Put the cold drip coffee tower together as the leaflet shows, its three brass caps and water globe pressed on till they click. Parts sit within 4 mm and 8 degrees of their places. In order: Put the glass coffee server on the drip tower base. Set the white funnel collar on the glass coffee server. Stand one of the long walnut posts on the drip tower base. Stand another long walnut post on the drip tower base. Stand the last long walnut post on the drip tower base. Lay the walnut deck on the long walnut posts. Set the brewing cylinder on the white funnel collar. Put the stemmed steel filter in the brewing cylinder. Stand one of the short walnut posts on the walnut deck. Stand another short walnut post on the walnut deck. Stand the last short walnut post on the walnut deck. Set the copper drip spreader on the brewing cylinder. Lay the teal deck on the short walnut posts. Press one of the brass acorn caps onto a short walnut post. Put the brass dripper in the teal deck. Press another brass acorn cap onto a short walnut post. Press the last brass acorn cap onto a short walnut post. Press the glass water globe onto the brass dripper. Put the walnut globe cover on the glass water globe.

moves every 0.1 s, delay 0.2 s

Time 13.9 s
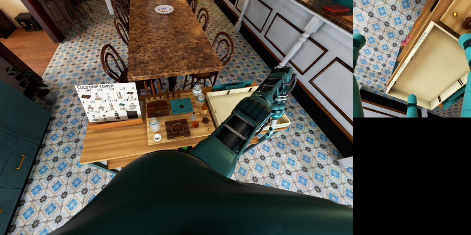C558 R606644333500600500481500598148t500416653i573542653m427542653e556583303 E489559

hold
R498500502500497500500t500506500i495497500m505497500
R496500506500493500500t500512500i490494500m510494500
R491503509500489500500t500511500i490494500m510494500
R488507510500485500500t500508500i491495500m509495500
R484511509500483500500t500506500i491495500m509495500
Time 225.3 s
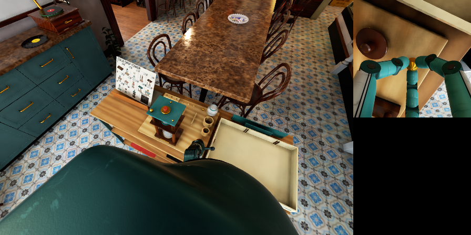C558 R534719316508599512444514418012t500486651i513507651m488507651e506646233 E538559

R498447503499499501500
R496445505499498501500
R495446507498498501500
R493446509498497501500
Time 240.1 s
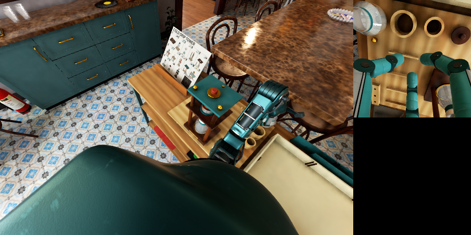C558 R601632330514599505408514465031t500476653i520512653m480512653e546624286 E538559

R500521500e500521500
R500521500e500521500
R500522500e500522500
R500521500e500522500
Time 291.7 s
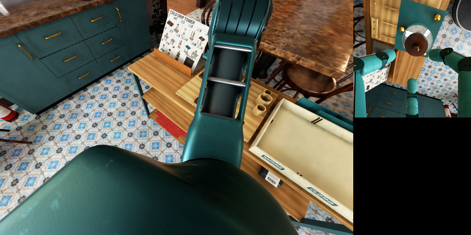C558 R555531375504599513416510447059t500462652i533519652m467519652e527529319 E538559

R500473500e499472498
R500475500e499475499
R500479500e500480501
R500477500e500478500
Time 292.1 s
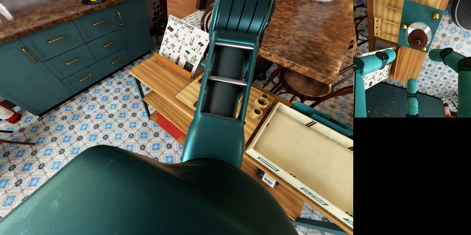C558 R555530375504599513416510447059t500462652i533519652m467519652e527527319 E538559

R500477500e500477500
R500478500e500478500
R500480500e500481501
R500484500e501488504
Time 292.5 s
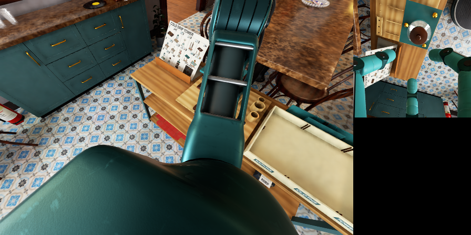C558 R555530375504599513416510447059t500462652i533519652m467519652e527527318 E538559

R500491500
hold
hold
hold
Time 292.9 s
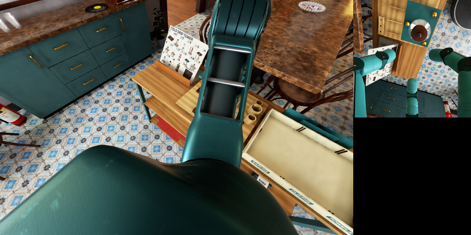C558 R555532375504599513416510447059t500462652i533519652m467519652e528529320 E538559

hold
hold
hold
hold
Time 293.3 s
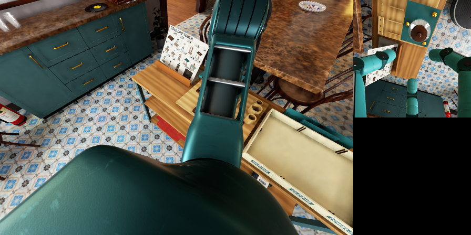C558 R555531375504599513416510447059t500462652i533519652m467519652e528528320 E538559

hold
hold
hold
hold
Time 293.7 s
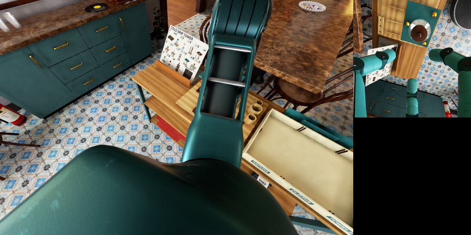C558 R555531375504599513416510447059t500462652i533519652m467519652e528528319 E538559

hold
hold
hold
hold
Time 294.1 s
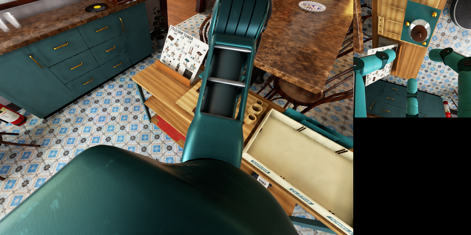C558 R555531375504599513416510447059t500462652i533519652m467519652e528528319 E538559

done
